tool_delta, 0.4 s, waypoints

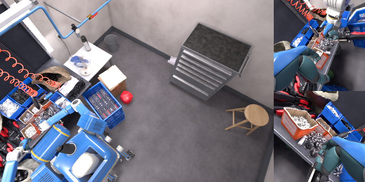R -929 1494 304, 0 100 0, -83 0 55, 3, tips 18 34 106, 18 60 108, 6 43 74. L -982 1405 109, 0 100 0, 42 0 -91, 63, tips 15 -8 124, 21 -86 125, 4 -85 126. Base. Camera 1559, -1 91 42, 100 1 0

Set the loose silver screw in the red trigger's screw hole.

R524515551500500500501t500500500i500500500m500500500 L501499501500500500499t500500500i500500500m500499500 B500500500
